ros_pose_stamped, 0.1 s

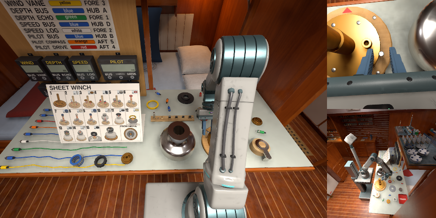R 384 -79 61, -58 -1 -81, -1 100 0, 30. Base. Head -1 47. Camera 3 149 647, 68 -1 -73, -1 -100 0
pose: {position: {x: 0.3837, y: -0.0786, z: 0.0610}, orientation: {x: 0.004, y: -0.952, z: 0.002, w: 0.307}}
gripper: {position: 0.0300}
base: {forward: 0.0000, left: 0.0000, turn_left: 0.000}
head: {pan: -0.014, tilt: 0.823}

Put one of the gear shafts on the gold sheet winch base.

pose: {position: {x: 0.3836, y: -0.0786, z: 0.0594}, orientation: {x: 0.004, y: -0.952, z: 0.001, w: 0.305}}
base: {forward: -0.0001, left: 0.0000, turn_left: 0.000}
